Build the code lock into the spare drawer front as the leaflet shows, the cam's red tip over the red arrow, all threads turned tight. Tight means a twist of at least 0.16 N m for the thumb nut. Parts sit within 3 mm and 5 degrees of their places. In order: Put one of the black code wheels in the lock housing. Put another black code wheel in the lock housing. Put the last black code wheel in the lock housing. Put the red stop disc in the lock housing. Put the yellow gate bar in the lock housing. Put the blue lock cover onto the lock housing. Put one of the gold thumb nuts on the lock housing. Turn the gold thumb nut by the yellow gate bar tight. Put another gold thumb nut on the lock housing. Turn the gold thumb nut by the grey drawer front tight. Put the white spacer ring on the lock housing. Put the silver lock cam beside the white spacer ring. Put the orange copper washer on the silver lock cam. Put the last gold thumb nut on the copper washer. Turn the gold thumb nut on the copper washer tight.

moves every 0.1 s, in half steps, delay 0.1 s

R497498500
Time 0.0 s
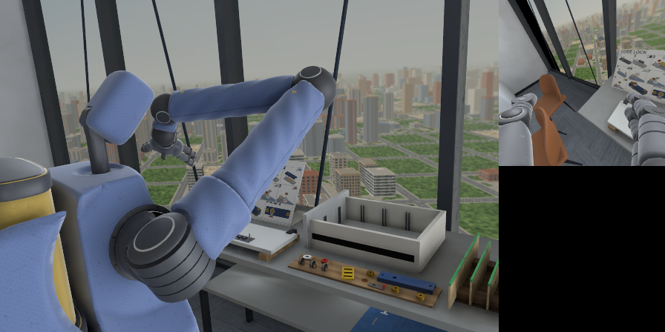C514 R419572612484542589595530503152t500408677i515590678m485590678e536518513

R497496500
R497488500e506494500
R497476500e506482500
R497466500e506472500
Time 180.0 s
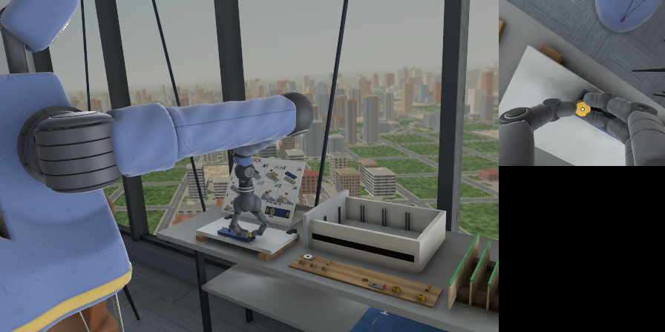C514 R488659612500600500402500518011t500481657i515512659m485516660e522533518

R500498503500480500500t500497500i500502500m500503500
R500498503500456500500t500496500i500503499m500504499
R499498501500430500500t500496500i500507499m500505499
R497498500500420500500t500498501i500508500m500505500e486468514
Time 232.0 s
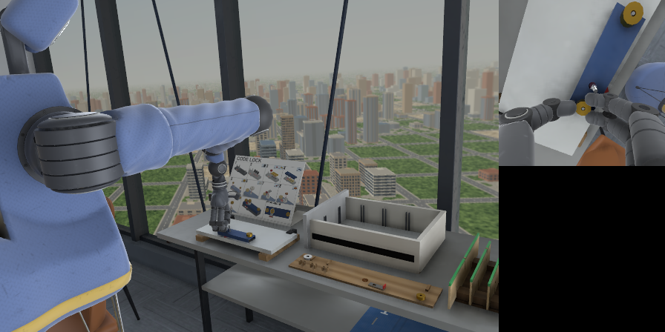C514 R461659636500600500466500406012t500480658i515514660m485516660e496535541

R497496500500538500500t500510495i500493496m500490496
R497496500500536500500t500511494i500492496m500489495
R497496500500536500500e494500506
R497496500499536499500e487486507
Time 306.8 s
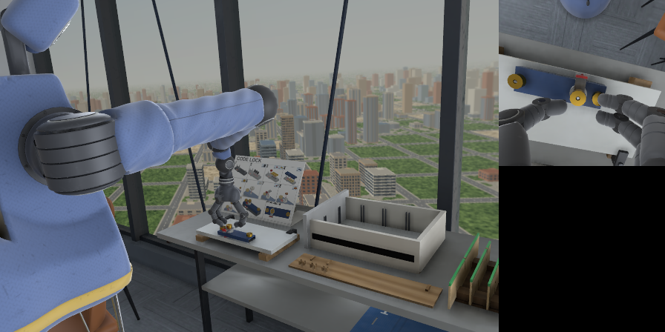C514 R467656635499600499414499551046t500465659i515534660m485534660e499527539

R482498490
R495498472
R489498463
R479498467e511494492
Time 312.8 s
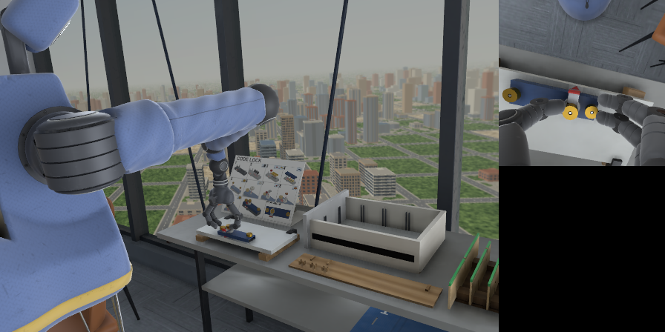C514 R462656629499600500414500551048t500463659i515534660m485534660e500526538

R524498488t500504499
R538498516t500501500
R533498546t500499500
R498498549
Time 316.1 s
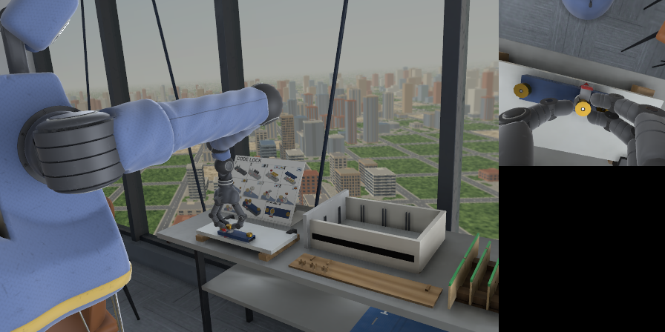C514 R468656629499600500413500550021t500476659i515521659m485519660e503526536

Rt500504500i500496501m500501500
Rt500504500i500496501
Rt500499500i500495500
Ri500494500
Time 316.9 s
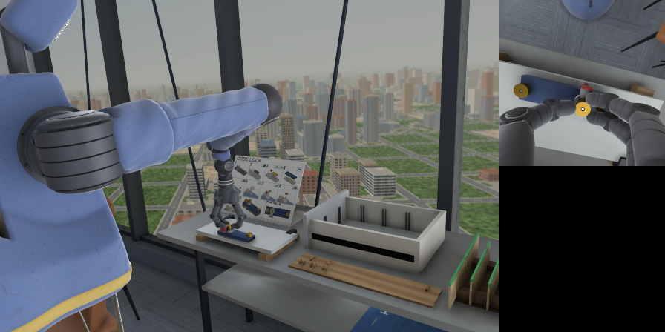C514 R468656629499600500413500550013t500480658i515515660m485518660e503526536

Rt500506497i500495498m500495498
Rt500507496i500495497m500494497
Ri500494497
Rt500509496i500493497m500493497
Rm500492497
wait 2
R497496500500508500500t500509495
R497496500500516500500m500492496
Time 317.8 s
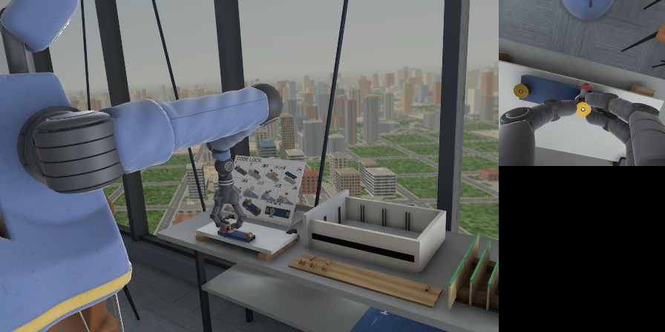C514 R468656629499600500414500551012t500481658i515514660m485518660e503526536

R497498500499524499500t500510495i500493496
R497498500499532499500m500492496
R497496500500536500500t500511494i500492496m500491496
R497496500500538500500e503514500
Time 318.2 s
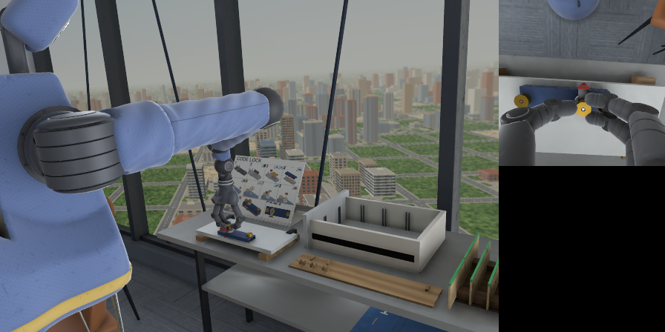C514 R468656629500600500426500567011t500482658i515513659m485517659e504529535

R497496500500538500500
R499496501499536499500
R499496501499536499500
R499496501500538500500
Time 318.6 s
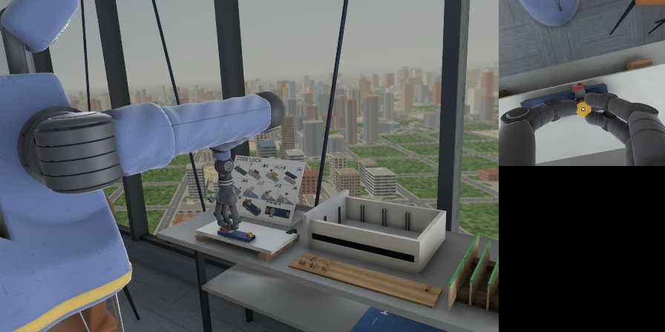C514 R467656629500600500450500587010t500482658i515513659m485516659e505533535

R500496500500538500500e497500500
R500496500499538499500
R499496501499538499500
R500496500500538500500e499502501
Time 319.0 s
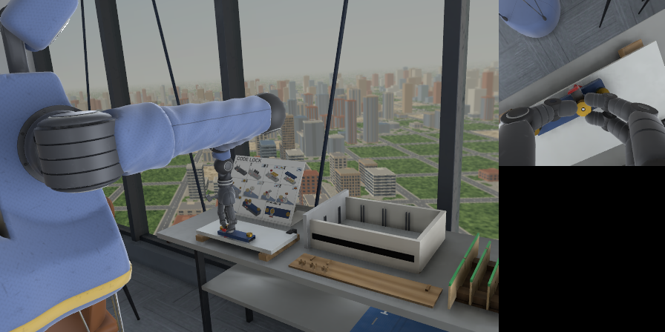C514 R467656629500600499476500597010t500482658i515513659m485516659e505534534

R500496500500538500500
R500496500500534500500
R500496500500522500500
Re490490507
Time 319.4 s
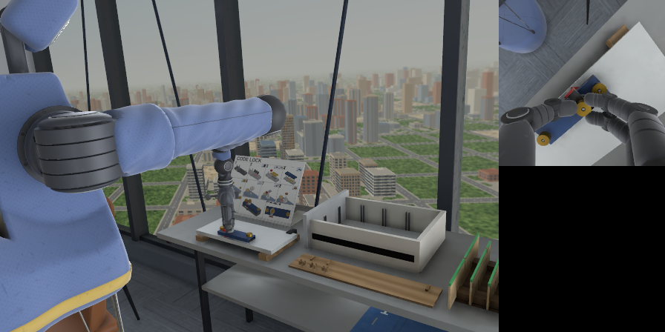C514 R467656629499600500498500600010t500482658i515513659m485516659e505534534

Re493484507
hold
hold
R501496501500496500500t500508496i500495498m500493497
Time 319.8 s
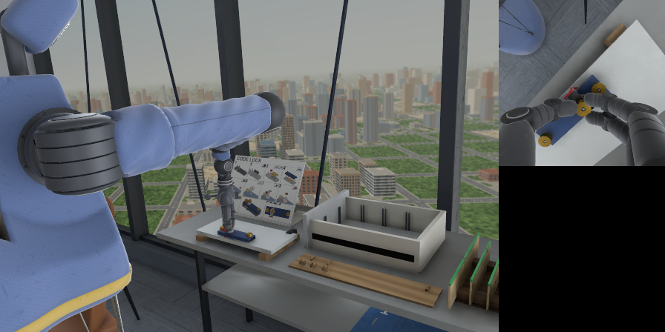C514 R467656629499600500499500600010t500482658i515512659m485516659e505532535

R500496500500492500500t500503498i500498499m500498499
R501496499500488500500t500499500i500501500m500501500
R501498499500480500500t500498500i500502500m500502500
R500498500500456500500t500497500i500503500m500503500
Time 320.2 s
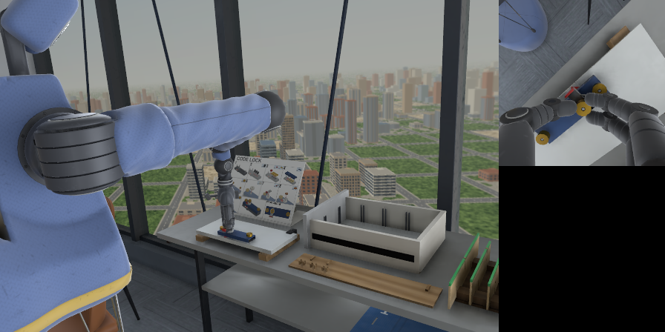C514 R467656629499600500491500600013t500480658i515514660m485518660e505532535

R500498500500432500500t500496500i500504500m500504500
R501498499500420500500t500495500i500509499m500506500e481464512
R499498499501416499500i500509499
R497496500501416499500t500499500i500508499m500502500
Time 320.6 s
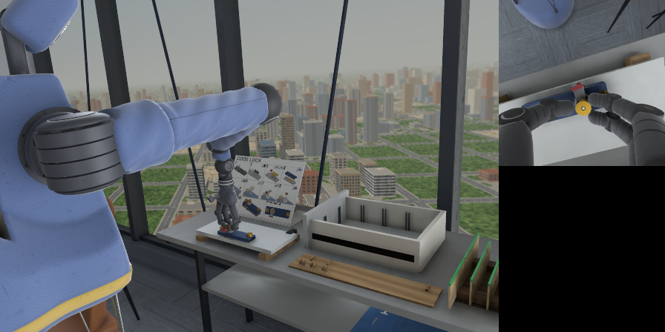C514 R468656629499600500444500583023t500476658i515521660m485522660e503526536

R499498499500424500500i500502500
R500498500500454500500i500499501
R499498499500484500500
hold
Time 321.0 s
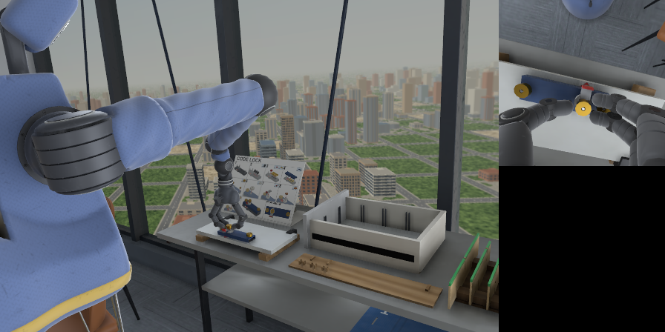C514 R468656629500600500413500550026t500475658i515524660m485524660e500520537

Ri500499500
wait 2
R497496500t500505500i500495500m500496500
hold
R497496500i500495500m500496500
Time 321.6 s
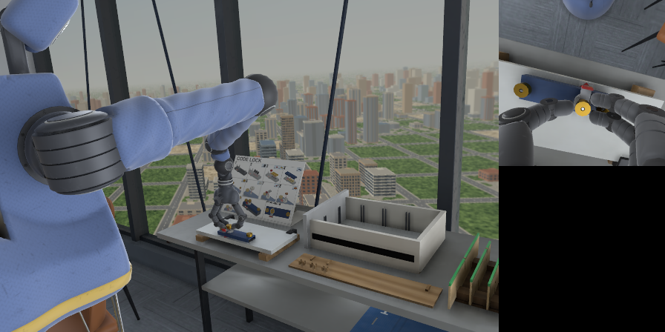C514 R467656629500600500413500550022t500478658i515521660m485522660e500520537

Rt500498500i500495500m500496500
Ri500495500m500496500
Ri500495500m500496500
Ri500495500m500501500
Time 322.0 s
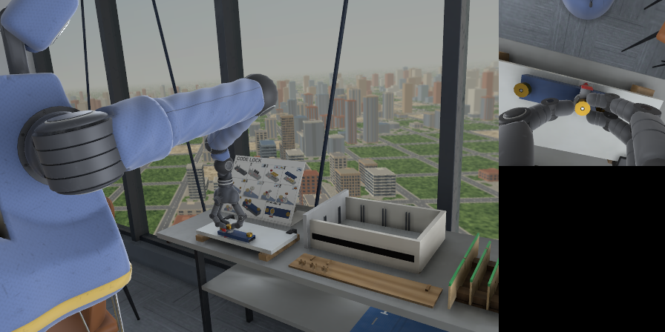C514 R467656629500600500413500550017t500477659i515516660m485518660e500519537

Rt500503499i500498499m500499499
R499498499500502500500t500508497i500495497m500495498
R499498499500508500500t500512494i500492495m500491496
R499496499500516500500t500510495
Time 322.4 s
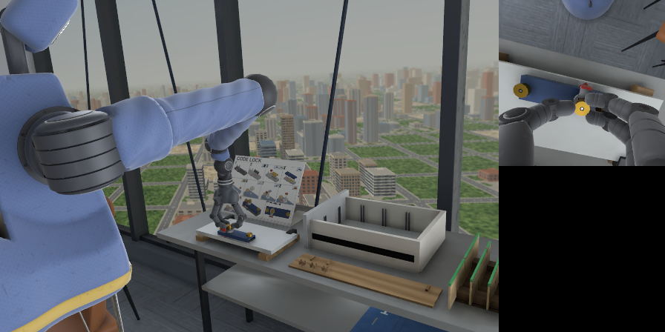C514 R467656629500600500414500551013t500479658i515514660m485516659e500520538

R499496499500520500500t500511495i500491495m500491496
R499496499500524500500t500510496i500492496m500492497
R499496499500526500500e497508503
R497496500500526500500
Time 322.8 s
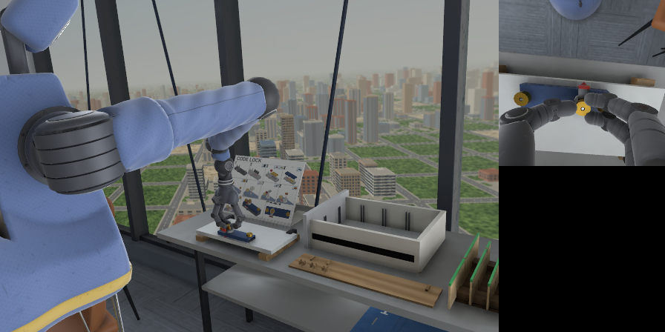C514 R467656629499600500423500564010t500481658i515513659m485515659e501522537

R497496500500526500500t500510494i500491495m500490495
R497496500500526500500t500512494i500490495m500489495
R497498500500526500500t500513492i500490494m500488493
R497498500500524500500
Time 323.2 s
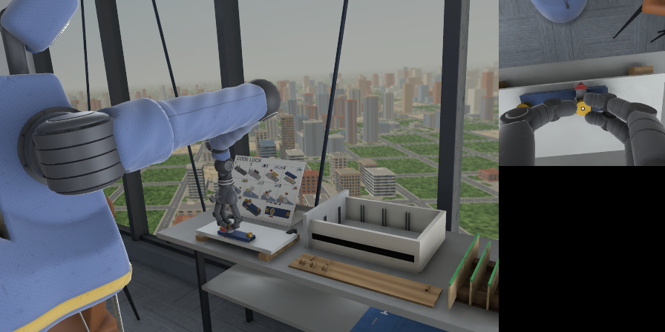C514 R467656629499600500437500578010t500481658i515512659m485516660e502523536

R497496500500520500500t500513493
R497496500499514499500
R497496500499510499500
R497496500500508500500
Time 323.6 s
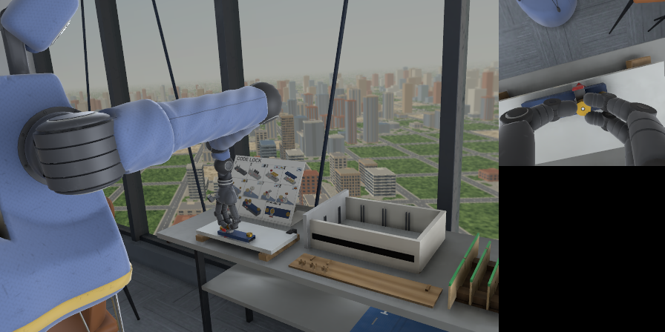C514 R467656629500600499447500585010t500481657i515512659m485516659e502525536

R497496500500510500500
R497496500500510500500
R497496500500510500500
R497496500500510500500
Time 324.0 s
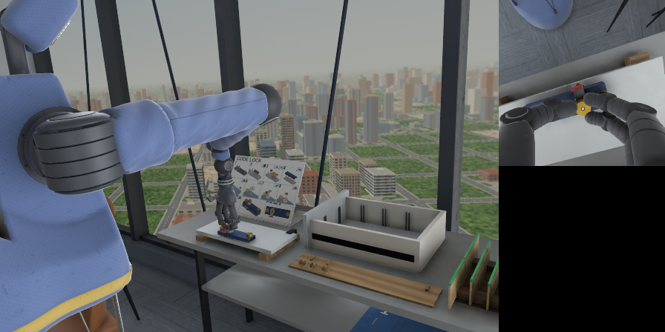C514 R467656629500600499453500588010t500482657i515511659m485516659e503526536

R497498500500510500500
R497498500500510500500
R497496500500510500500
R497498500500498500500
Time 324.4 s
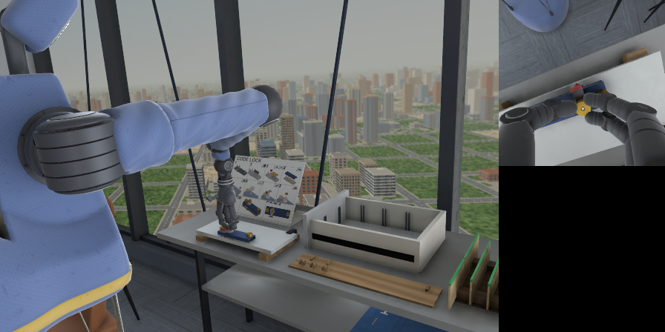C514 R467656629500600499459500591010t500481657i515511659m485516659e503527536

hold
hold
hold
hold
R499498499500496500500t500509495i500493496m500491495
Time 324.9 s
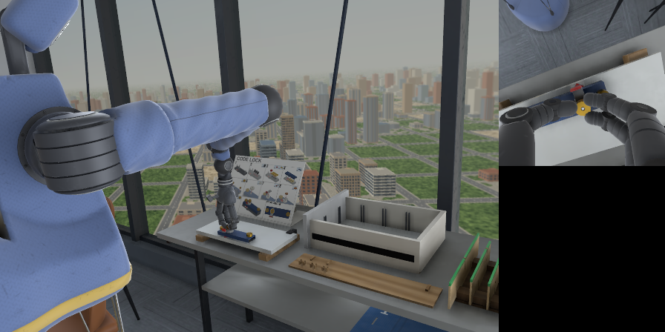C514 R467656629500600500457500590009t500481657i515511659m485515659e503527536

R499498499500494500500t500503499i500498499m500497499
R497496500500494500500t500499500i500501500m500501500
Rt500498500i500502500m500502500
R499494499t500497500i500503500m500503500
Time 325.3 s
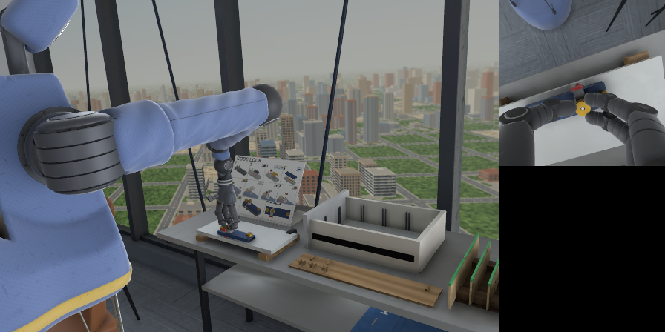C514 R467656629500600500453500588013t500479658i515513660m485517660e503527536

R499494499500498500500t500496500i500505500m500504500
Rt500494500i500511499m500507500
Rt500497500i500511499m500505500
Ri500506500
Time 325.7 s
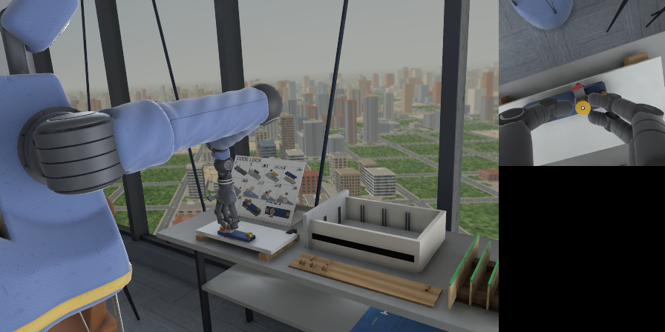C514 R467655629499600500452500588024t500475658i515521659m485522660e503526536

Rt500500501
R497498500500498500500
R497500500500482500500
R497500500501466499500
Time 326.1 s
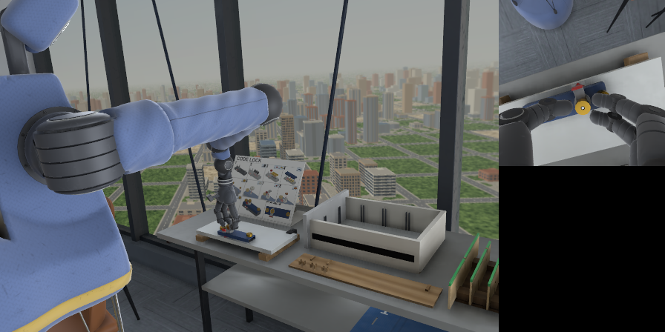C514 R467655629499600499447500585028t500474659i515524660m485524660e503526536

R497500500501458499500
R499498501500460500500e484482510
R499498501500476500500
hold
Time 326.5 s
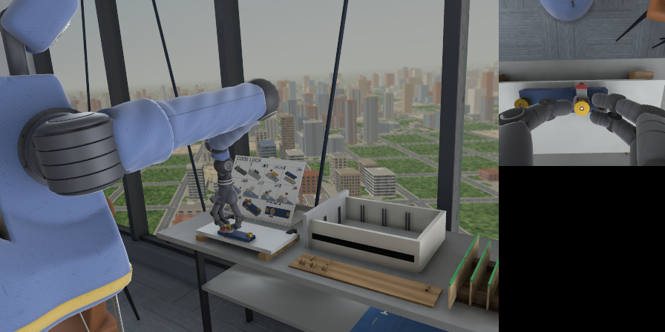C514 R467656629500600500428500569028t500474659i515524660m485524660e501523537

hold
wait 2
Rt500506500i500496500m500495500
hold
Ri500495500
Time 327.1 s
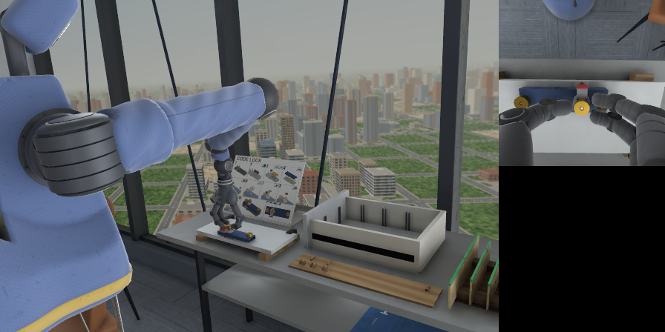C514 R467656629500600500427500568023t500477659i515523660m485522660e501522537

Rt500498499i500496500m500495500
Rt500498499i500496500m500495500
Ri500496500m500495500
Ri500496500m500501500
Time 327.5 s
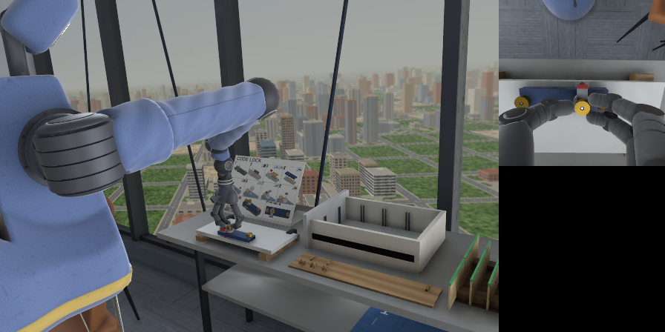C514 R467656629500600500427500568019t500477659i515518660m485517660e501522537

Ri500496500
Ri500496500
Ri500495500
Rt500504499i500499499m500497499
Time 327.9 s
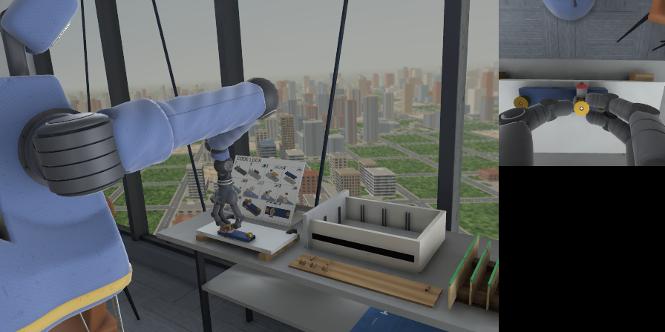C514 R467656629500600500427500568017t500476658i515514660m485518660e501522537

Rt500508497i500496497m500494497
Rt500508497m500494497
R499496499t500508497i500495497m500495498
Rt500508496i500494497m500494497
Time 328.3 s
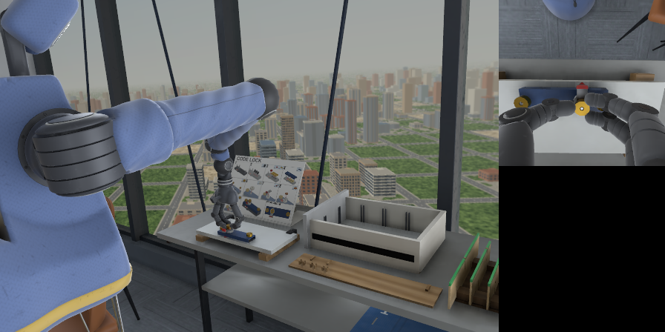C514 R467656629500600500427500568013t500479658i515513659m485516659e501522537

Rt500509495i500492496m500492497
hold
Rt500510495i500491496m500491496
Rt500512495i500490496m500490496
Rt500513494i500489495m500489495
Rt500515492i500488494m500488494
R497498500500502500500
R497498500500508500500
R497498500500512500500
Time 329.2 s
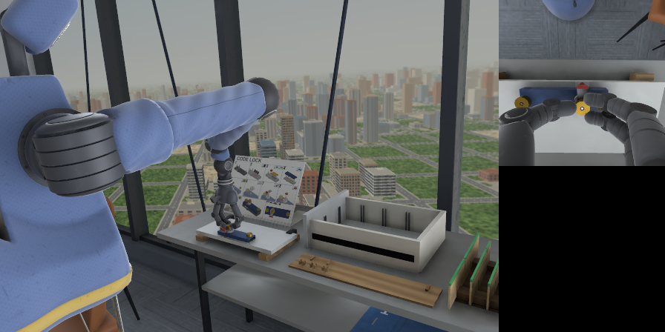C514 R467656629500600500428500569011t500480658i515512660m485515660e501522537

R497498500500516500500
R497498500500516500500
R497498500500516500500
R497498500500516500500
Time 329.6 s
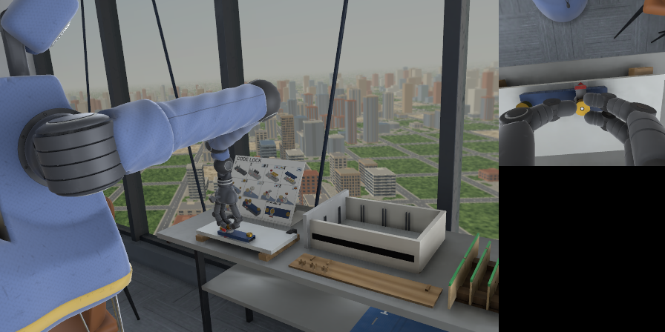C514 R467656629500600500435500576010t500481658i515511660m485515659e502524536

R497498500500516500500
R499498501500516500500
R499498501499518499500
R497496500499518499500
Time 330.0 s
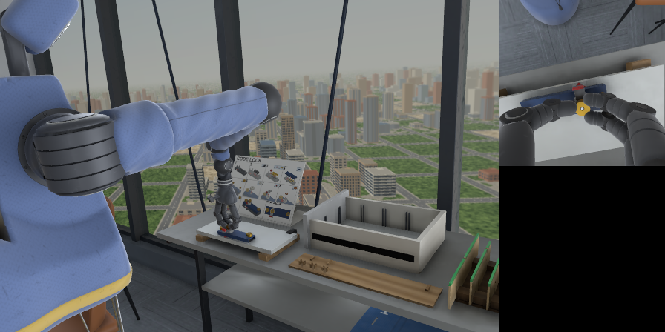C514 R467656629500600500445500583009t500481658i515511659m485515659e503526536

R499498501500516500500
R499498501500514500500
R499498501500510500500
R499498501500508500500
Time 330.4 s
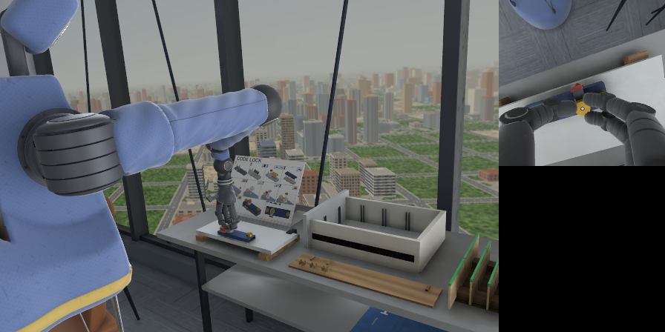C514 R467656629500600500454500589009t500481657i515511660m485515660e503527536

R499498501500508500500
R497498500500500500500
hold
hold
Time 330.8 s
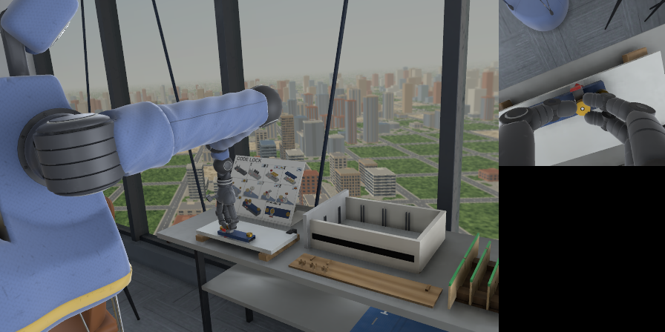C514 R467656629500600500457501590009t500481657i515510660m485515660e503528536

hold
hold
R497498500500504500500
R497498500500508500500
R497498500500510500500t500513493i500491494m500487493
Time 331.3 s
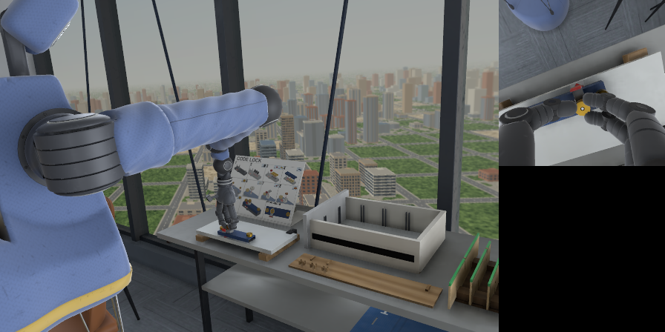C514 R467656629501600499458501591009t500481657i515510660m485515660e503528536

R497498500500510500500
hold
hold
hold
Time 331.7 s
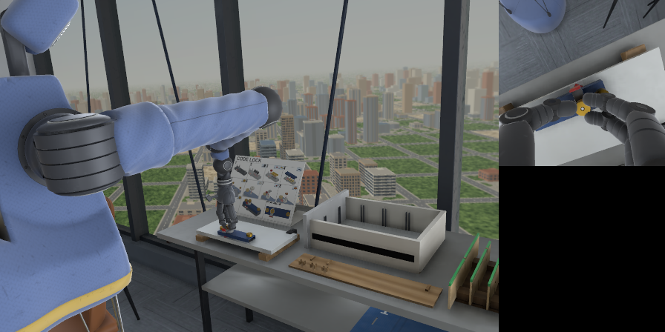C514 R467656629501600499462501593009t500481657i515510660m485515660e503528536

R497498500501498501500t500507497i500495497m500493497
R497498500501494501500t500500501i500499500m500499500
R497498500500494500500t500498500i500501500m500501500
R499496499t500497500i500503500m500502500
R499496499t500497499i500504499m500504499
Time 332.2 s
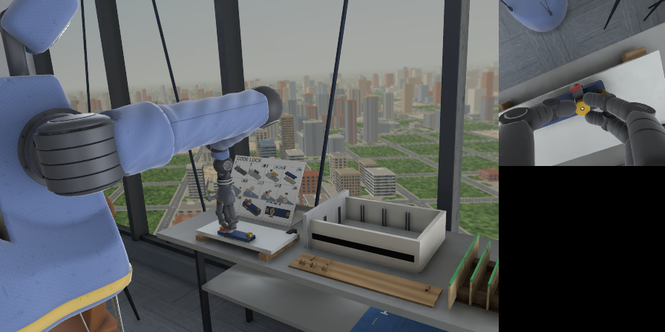C514 R467655629500600500459501591012t500480658i515511660m485516660e503528536

R500494500500500500500t500493500i500512499m500507499
Rt500495500i500514499m500508499
R497496500t500498501i500510500m500505500
R496498499t500501501i500503501m500501501
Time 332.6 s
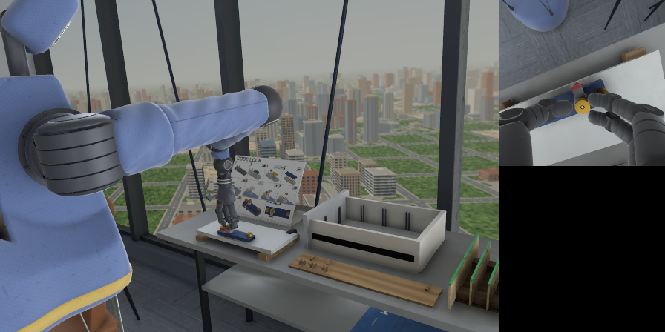C514 R467655629500600499458501591026t500474658i515521659m485523659e503528536

hold
hold
hold
R499494499t500492500i500508500m500508500
R497490500t500491501i500509500m500509500
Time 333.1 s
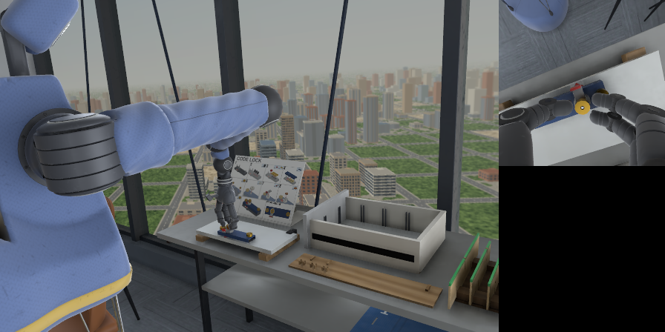C514 R467655629500600499458501591027t500474658i515524660m485524660e503528536

R497482500
R499474499t500497500
R499452499504500499500
R497434494511500497500e523456478
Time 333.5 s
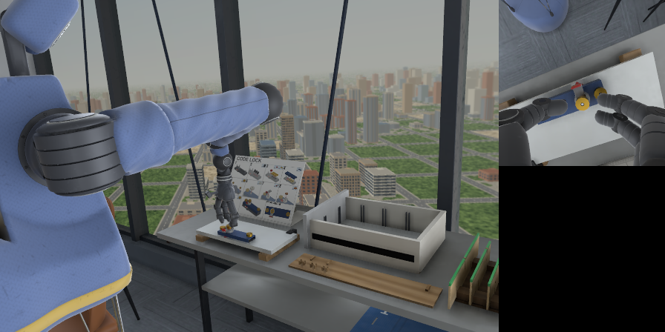C514 R467651629500600500458500591044t500466659i515533660m485533660e503526535

R497426480524500493500
R492430466537498492500
R488442453544500491500
R487456446545500489500
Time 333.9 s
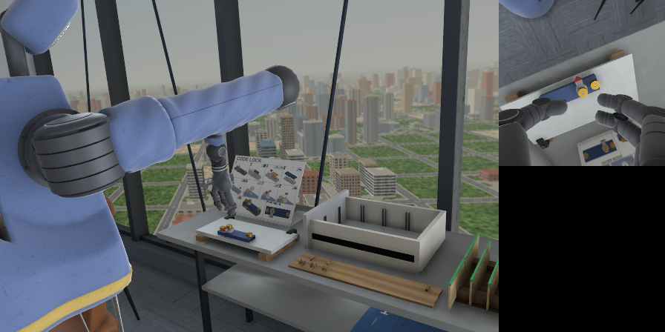C514 R466635625506597521457483589045t500466659i515533660m485533660e514515524

R482466442548500489500e566488422
R481468438547500491500
R480470439540500492500
R484476446531500492500
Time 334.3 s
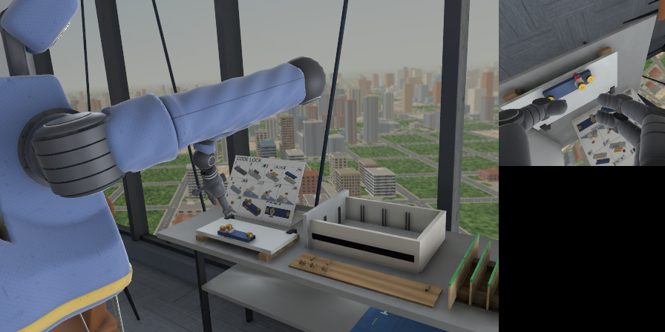C514 R463627612514583554455457578045t500466659i515533660m485533660e528511508

R489482463520500495500
R493488479511500497500
R494494491
hold
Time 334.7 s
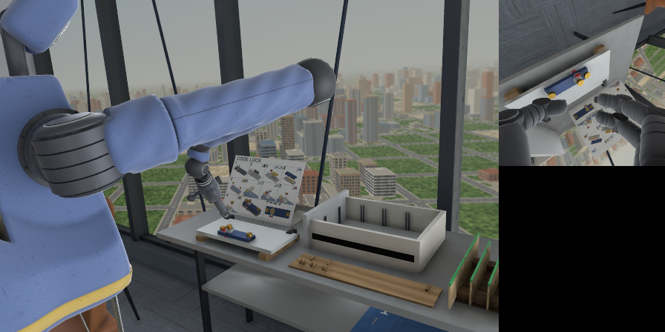C514 R461624605517574565454448572045t500466659i515533660m485533660e533513501

R497498500
hold
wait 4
R496498501
hold
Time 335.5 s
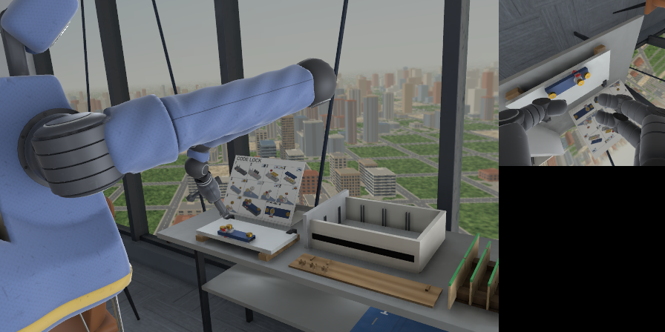C514 R461624605517575564454448572045t500466659i515533660m485533660e533513501

R496498501
hold
hold
hold
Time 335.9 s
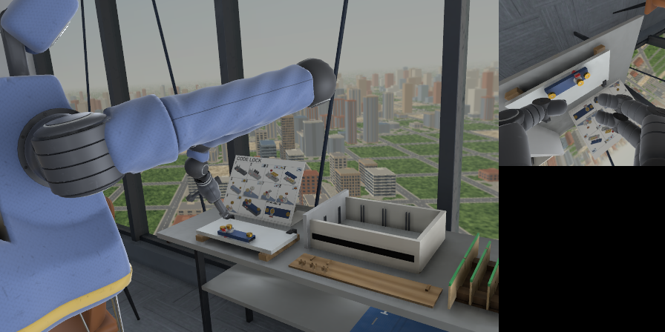C514 R461624605517575564454448572045t500466659i515533660m485533660e533513501

hold
hold
hold
hold
